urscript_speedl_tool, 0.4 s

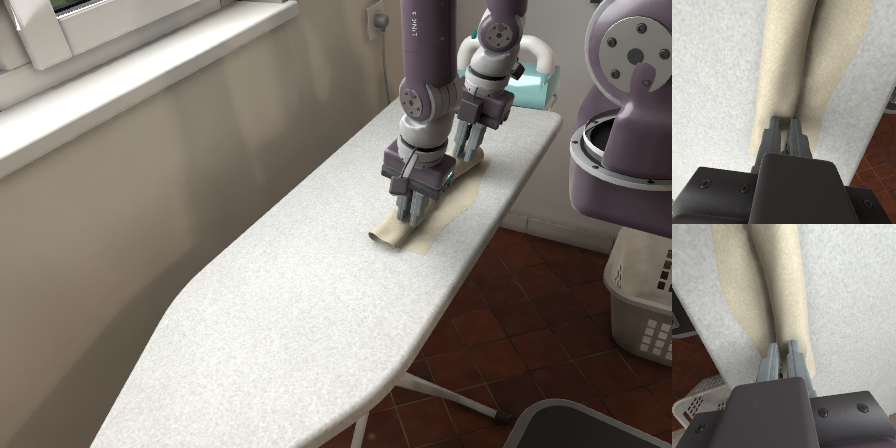R 167 513 860, -22 97 8, -78 -22 58, 12. L 54 527 710, -14 97 17, 79 21 -57, 12. Base. Camera 1445, -7 60 80, 99 12 0

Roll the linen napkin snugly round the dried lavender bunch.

speedl(in_tool([0.000, 0.001, 0.001, 0.00, 0.00, 0.00]), a=5) # right
rq_move(223) # right
speedl(in_tool([0.003, -0.011, -0.022, 0.00, 0.00, 0.00]), a=5) # left
rq_move(222) # left
set_base([0.000, 0.000, 0.000])
